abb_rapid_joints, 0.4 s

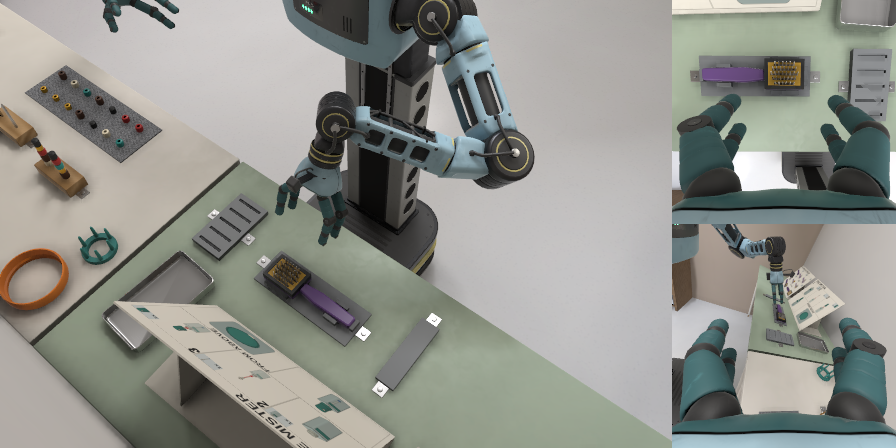R joints 34 117 -60 113 11 76 126, 340 -313 1146, 21 97 -15, 89 -12 43, 112, tips 19 -66 131, 19 66 131, -19 66 131, -19 -66 131. L joints 33 54 -38 133 46 -97 145, 445 207 991, 42 -1 -91, -1 -100 0, 90, tips 18 53 131, 19 -53 131, -19 -53 131, -19 52 131. Torso joints 741. Base. Camera 891 668 1920, -42 -37 -83, -63 78 -3
T_ROB_R: MoveAbsJ [33.7,116.9,-60.4,112.6,11.1,76.5,125.9], vmax, fine, tool0;
T_ROB_R: g_MoveTo 111.7;
T_ROB_R: Set_thumb [18.6,-65.8,131.2];
T_ROB_R: Set_index [18.6,65.7,131.2];
T_ROB_R: Set_middle [-18.6,65.7,131.2];
T_ROB_R: Set_ring [-18.6,-65.7,131.2];
T_ROB_L: MoveAbsJ [32.8,53.6,-37.5,133.1,46.1,-96.8,144.9], vmax, fine, tool0;
T_ROB_L: g_MoveTo 89.9;
T_ROB_L: Set_thumb [18.5,53.4,130.7];
T_ROB_L: Set_index [18.6,-52.7,131.4];
T_ROB_L: Set_middle [-18.6,-53.1,131.4];
T_ROB_L: Set_ring [-18.6,52.4,131.4];
Set_torso [741.2];
Set_base [0.0,0.0,0.0];

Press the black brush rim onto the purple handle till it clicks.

Stop;
